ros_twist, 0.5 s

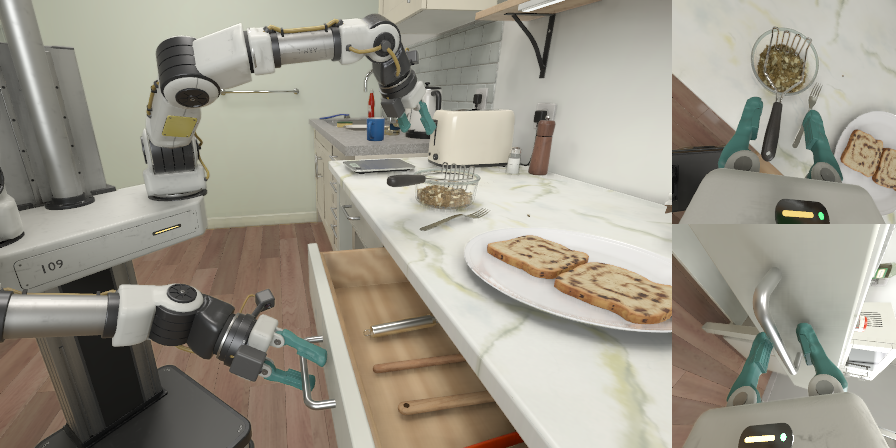R 586 25 43, 80 46 -39, 29 29 91, 28. L 536 439 326, 14 63 -76, 97 -22 0, 46. Camera 840 -263 392, -55 76 -35, 81 58 -1

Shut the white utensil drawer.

right_twist: {linear: {x: 0.151, y: 0.151, z: -0.001}, angular: {x: 0.00, y: 0.00, z: 0.00}}
right_gripper: {position: 0.028}
left_twist: {linear: {x: 0.000, y: 0.001, z: 0.000}, angular: {x: 0.00, y: 0.00, z: 0.00}}
left_gripper: {position: 0.046}
